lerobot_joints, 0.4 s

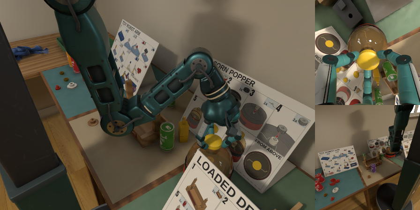R joints 38 2 132 -18 -99 -160, 312 -222 968, -1 1 -100, -40 92 1, 44, tips 0 -29 151, 28 16 152, -26 15 152. Torso joints 745. Base. Camera -111 -481 1455, 51 61 -60, 77 -64 -1
{"j1.pos": 37.8, "j2.pos": 2.4, "j3.pos": 132.3, "j4.pos": -18.1, "j5.pos": -98.7, "j6.pos": -159.9, "grip.pos": 30, "thumb_x.pos": 0.0, "thumb_y.pos": -29.5, "thumb_z.pos": 151.3, "index_x.pos": 27.5, "index_y.pos": 15.9, "index_z.pos": 151.7, "middle_x.pos": -26.2, "middle_y.pos": 15.1, "middle_z.pos": 151.7, "t1.pos": 744.7, "forward.pos": 0.0, "left.pos": 0.0, "turn_left.pos": 0.0}

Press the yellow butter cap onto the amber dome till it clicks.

{"j1.pos": 37.8, "j2.pos": 1.7, "j3.pos": 131.5, "j4.pos": -18.1, "j5.pos": -97.0, "j6.pos": -159.3, "grip.pos": 20, "thumb_x.pos": 0.0, "thumb_y.pos": -1.4, "thumb_z.pos": 137.3, "index_x.pos": -11.5, "index_y.pos": -3.1, "index_z.pos": 125.6, "middle_x.pos": 12.8, "middle_y.pos": -2.9, "middle_z.pos": 127.7, "t1.pos": 744.7, "forward.pos": 0.2, "left.pos": 0.0, "turn_left.pos": 0.0}
